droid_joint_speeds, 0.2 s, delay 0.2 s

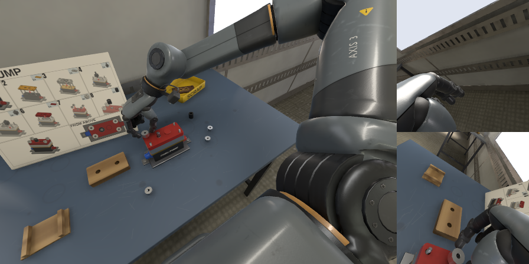R joints 123 73 -128 113 -30 35 124, 474 -60 939, 0 0 -100, 25 97 0, 14, tips 16 25 123, 25 66 125, 6 45 63, -14 43 56. L joints -35 59 64 135 61 -101 45, 313 566 1011, 0 1 -100, -70 -71 -1, 96, tips 17 13 122, 29 -106 123, 6 -107 125, -18 -107 121. Torso joints 532. Base. Camera 117 -41 1285, 57 -35 -74, -52 -85 0

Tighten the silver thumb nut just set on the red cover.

[-0.52, -0.32, 0.62, -0.65, 0.35, 1.20, -1.50, 0.85, 0.005, -0.003, 0.005, 0.001, 0.005, 0.000, 0.000, 0.000, 0.017, 0.001, -0.005, 0.014, 0.00, 0.00, -0.01, -0.01, 0.00, 0.01, 0.00, 0.00, 0.000, 0.000, 0.000, 0.000, 0.000, 0.000, 0.000, 0.000, 0.000, 0.000, 0.000, 0.000, 0.000, 0.000, 0.000, 0.00]
